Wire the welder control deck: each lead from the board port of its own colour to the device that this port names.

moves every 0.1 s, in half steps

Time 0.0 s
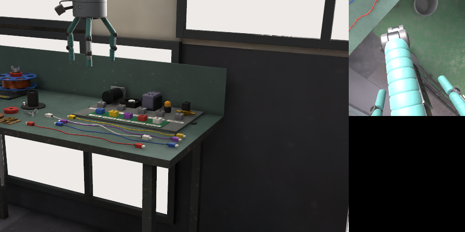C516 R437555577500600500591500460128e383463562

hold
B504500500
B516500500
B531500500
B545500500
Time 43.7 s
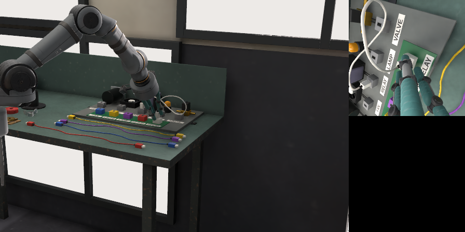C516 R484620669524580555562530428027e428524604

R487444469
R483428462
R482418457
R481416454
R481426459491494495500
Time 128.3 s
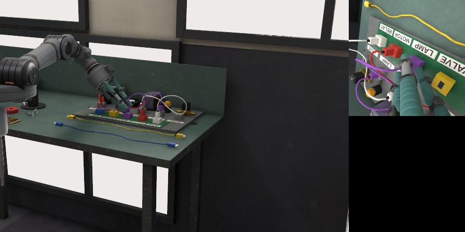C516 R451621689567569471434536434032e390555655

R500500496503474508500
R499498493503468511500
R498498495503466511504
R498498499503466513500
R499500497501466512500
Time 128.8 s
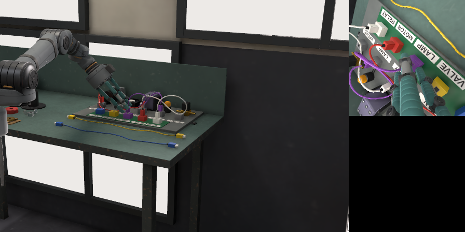C516 R451620688566575492453533418036e392547639

R502500496501466512500
R502500496500466513500
R501498498500466513500
R501498498499466511500
R502498496497466510500
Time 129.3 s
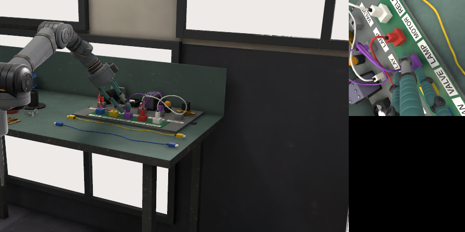C516 R451620688557581512478529407035e396539626

R502498496497466510500
R501500498497466510500
R501502498495464511500
R504500497495464509500
R504500497496466507500
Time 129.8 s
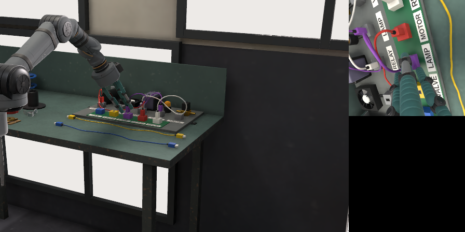C516 R452620687544586525508525403035e401533617

R504500497496466507500
R501500498497464505494
R501502498498464504500e521496481
R502502496497464501500
R501500498500464500500
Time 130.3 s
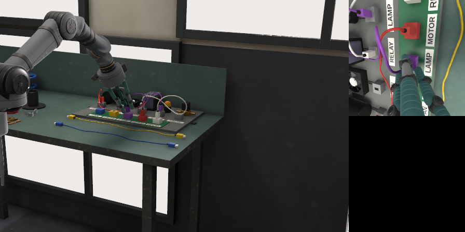C516 R452620686530588535538523410030e406530612

R499502497502464501500
R501504494505464498500
R500506491506466496500
R500506491504480497500
hold
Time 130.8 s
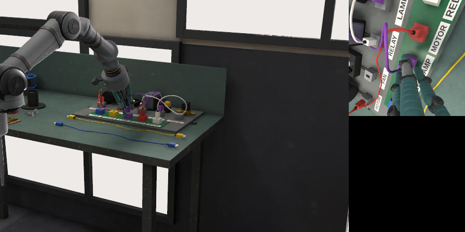C516 R453621685521587546562525425030e410530607

R499502502500498500500
R500500500500500500470
hold
hold
hold
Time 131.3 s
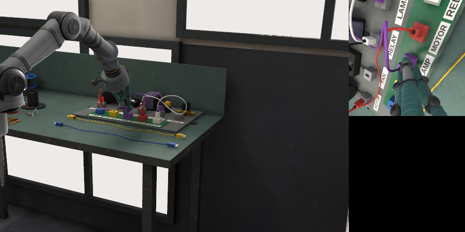C516 R452621685520587546562525426018e410530607

hold
hold
R499498502
R500490500
R500482500
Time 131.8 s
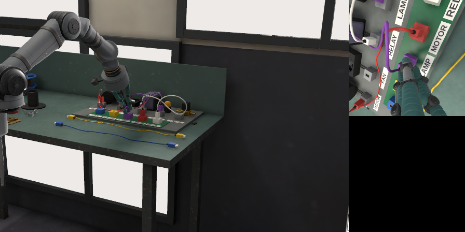C516 R453621685520587545562525425017e410529607

R500478500
R498484499
R496492498
R495498497
hold
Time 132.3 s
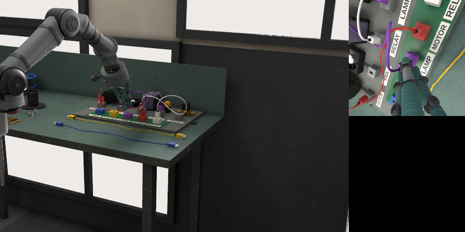C516 R452617685520587546562525426017e409527606

hold
hold
R500506500499500502500
R500512500497500501500
R504514502497500501500
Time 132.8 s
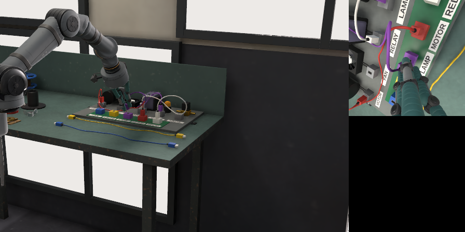C516 R452618684520587545562525425017e409528606

R504510505
R505508503
R505508503
R501508503500494500500
R501506503500490500500
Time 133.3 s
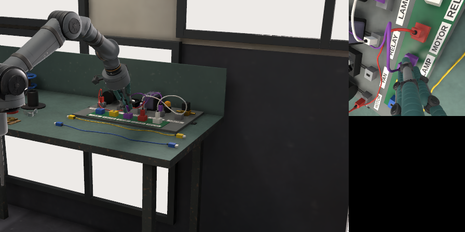C516 R453620685519587545563524426017e411530608

R498508499
R497508496500502500500
R499510497498510499500
R500508500497516501500
R502510501499512502500
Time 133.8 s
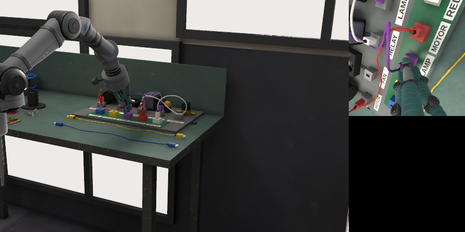C516 R453621685520587545562524425017e410529608

R502510501
R502512501498496499500
R502512501498492499500
R502512501
hold
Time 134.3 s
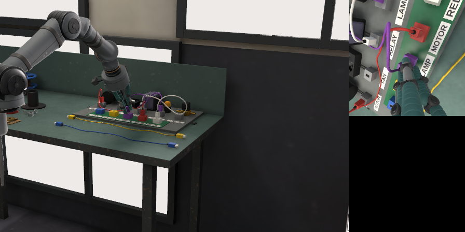C516 R453621685520587545562525425017e410530607

R502512501497500501500
hold
hold
R502520501
R502526501
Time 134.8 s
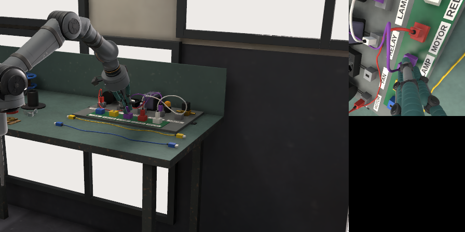C516 R453621685520587545562524425017e410530608

R502530501497496501500
R502532501496494503500
R502528501496502503500
R499526502496512503500
R502528501496504503500
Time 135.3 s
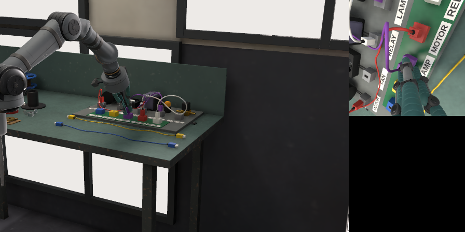C516 R453623685521586546561525425017e410530608

R502528501496490503500
R502530501495496502500
R500528500495506502500
R500518500
R500508500
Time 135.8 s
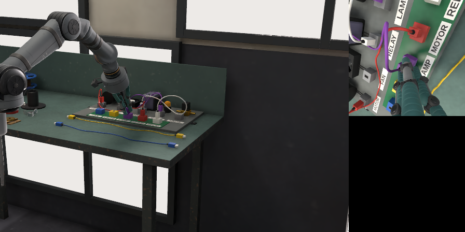C516 R453623685521586546562525425017e410530608

R500500500
R500496500496498503500
hold
R501496498500500500500
hold
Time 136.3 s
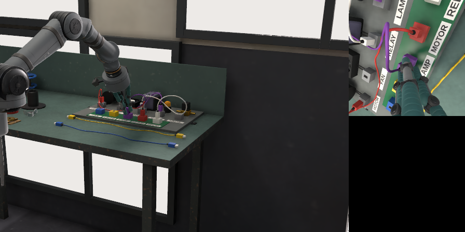C516 R453622685519588544562524425017e411530608

hold
R500498500
R500500500500500500510
hold
hold
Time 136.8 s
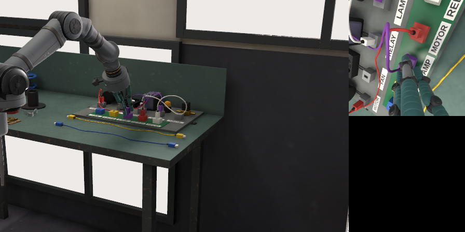C516 R453622685519588544562524425027e411530609

hold
R499498497
R496482491
R492462485
R489438474
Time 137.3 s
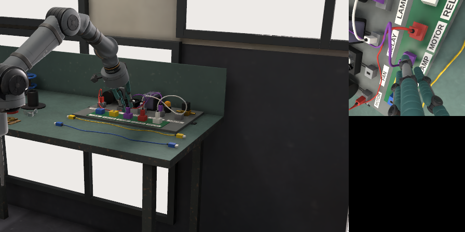C516 R452617683519587544562524425027e410527606

R487422469
R486410461498500499500
R488410462497498496500e473454452
R497426467490490488500
R506450471484484478500
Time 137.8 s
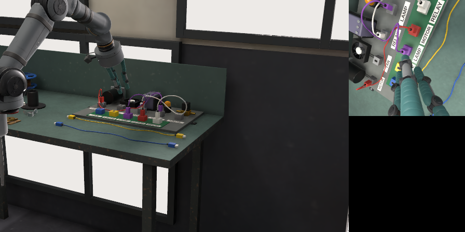C516 R449595673523588542567517428027e403514595

R514466478481480475500
R519476481480480474500
R524482479479480476500
R529490479479480476500
R531494482477480475500
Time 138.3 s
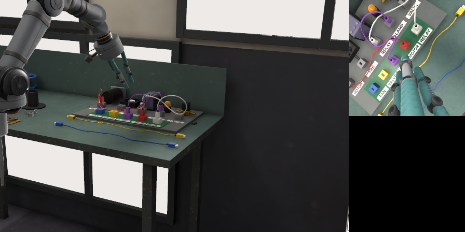C516 R455590667537588531580487442027e400510594

R531496482476482477500
R531498484475482478500
R533500483475480478500
R533500483475480478500
R531502482474482480500
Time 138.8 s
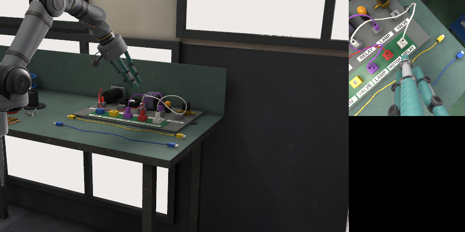C516 R463589663548585521584462461027e400511598

R531502482472482481500
R533502483472482481500
R533500483471484483500
R533500483471484483500
R533502483471484483500
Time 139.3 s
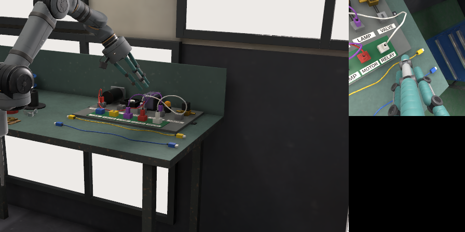C516 R472589659560580507580441488027e402513603

R531502482470484485500
R533500483469484486500
R532502485469484486533
R533502483468484488500
R531500482468486488500
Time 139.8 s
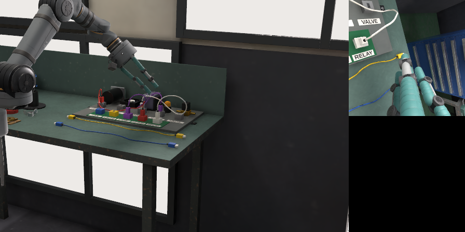C516 R482590653570572494571433522034e404516609

R533502483468488488500
R532504485465486489500
R532510485464488491500e512526524
R531514484466488492500e514528525
R529520483466488492500e514530525
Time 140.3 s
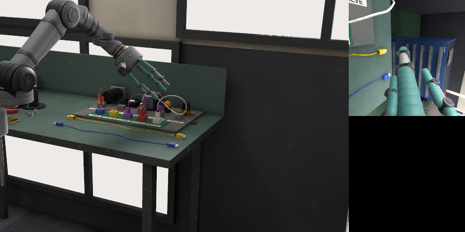C516 R491592649577561481561440551060e407521616

R525524486463490492500
R521530490463490492500
R516540495467490494500
R514562494475494496500
R513584493483498498500
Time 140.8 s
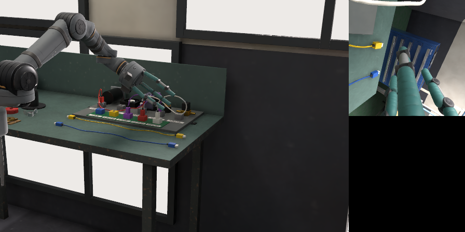C516 R495602647581551472554454570060e411532625

R509592496491498500500
R504586500
R504566497
R501548498
R501526498
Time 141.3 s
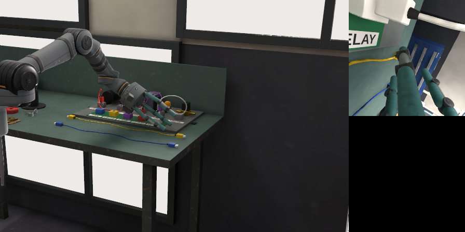C516 R497623646581550470553457573060e415546631

R500508500
hold
hold
R513506493500502500474
R527510487500504500500
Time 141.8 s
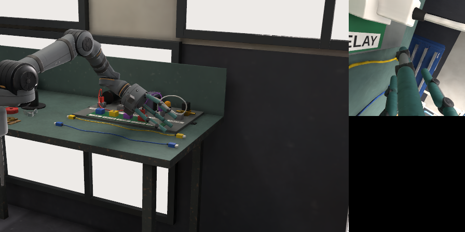C516 R499624645581550469554457572057e415547631

R535516484500508500500
R534520486500508500500
R528520490500506500500
R521518490
R513514493
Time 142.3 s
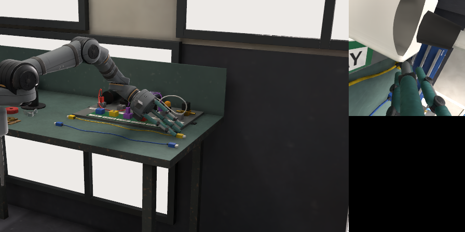C516 R506629642579550465558457569034e421553631

R509512496
R507510499
R504508500
R503506499
hold
R503506499500500500490
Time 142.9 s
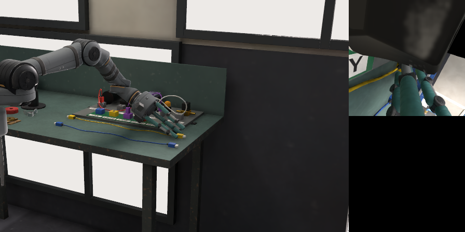C516 R507630641579550465558457569034e422555631

R503504499500500500490
R503504499500500500490
R503504499502500501469e500506491
R500500500
hold
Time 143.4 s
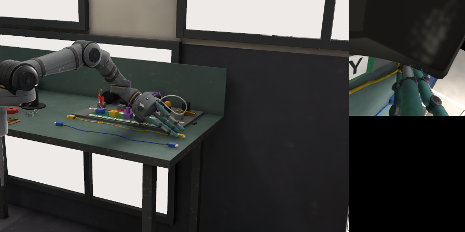C516 R507631641579551465558457569023e422556630

hold
hold
R500498500
R500488500
R500476500
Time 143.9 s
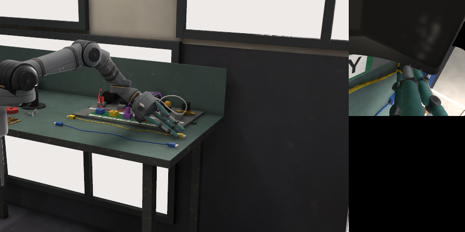C516 R507630641579550465558457569021e422555630

R500466500
R498464499
R500476500
hold
hold
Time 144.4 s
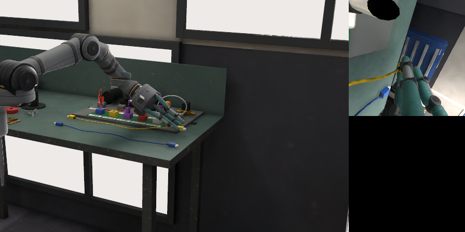C516 R507623641579551465558457569021e421550629

hold
R489494481503502499500
R480484460508504497500
R472474436518510496500
R464470421525516495500
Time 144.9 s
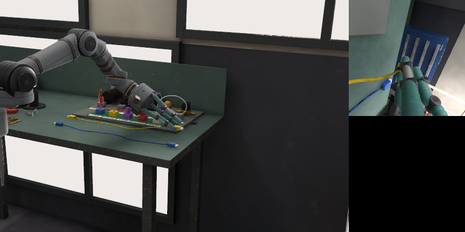C516 R504620633579551466559451564021e419544623

R461468415530520495500
R459466414531522496500
R458464411531524496500
R458464411532524494500
R458466411530524493500
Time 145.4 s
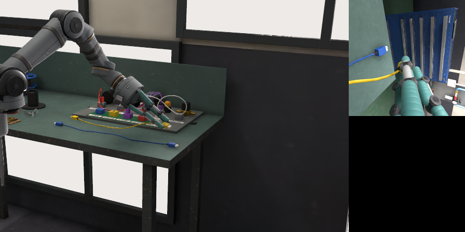C516 R492611610576556467565432535021e412527602

R459466409530522495500
R461466410531524496500e470438426
R461466410531524496500e472432432
R460466412530524495500e469434433
R460466412530526495500e467438433
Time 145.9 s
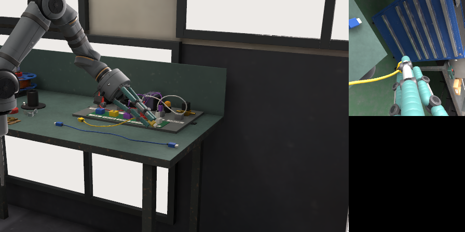C516 R481602586573561469564423501021e403511582

R459464409530526495500e462444429
R458466411530526495500
R458464411527526496500
R454464423529526497500
R451470473530526495500
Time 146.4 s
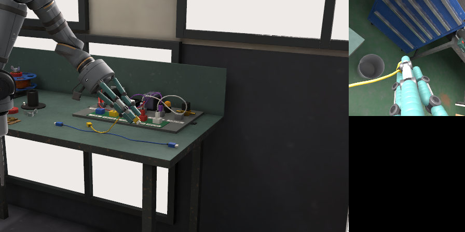C516 R469592563569566470556425465021e389499560

R450478528528526494500
R462488575527526496500
R473498596526528498500
R479502602526528498500
R478502604527526496500
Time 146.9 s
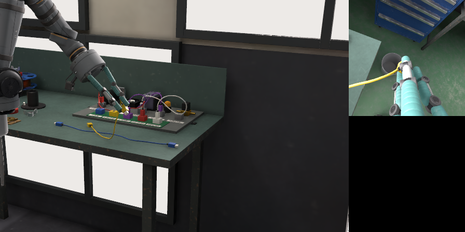C516 R459589581565570470540435435021e387498566

R478500601530526495500
R478500601530526495500
R478502599527526496500
R478502599524526497500
R478502599527526496500
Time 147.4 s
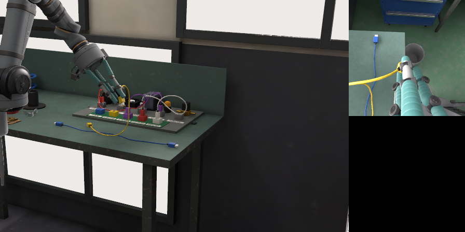C516 R453589608561574472518453413021e390500584

R478500599527526496500
R478500599525528495500
R478500599525528495500
R478502599524528497500
R478502599524528497500
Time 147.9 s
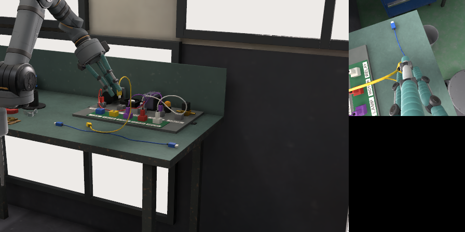C516 R448590635557578474491475404021e391505603

R478502599525528495500
R478500599525528495500e498534566
R478500599524528497500
R479502597524528497500
R478502599524530497500
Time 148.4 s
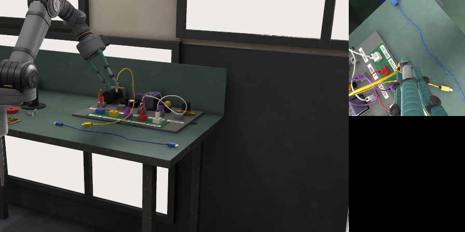C516 R442590662552582477463497407021e390514624

R478502599522530496500
R478502599522530496500
R479506597522530496500
R479522593521530498500
R483544581520528497500
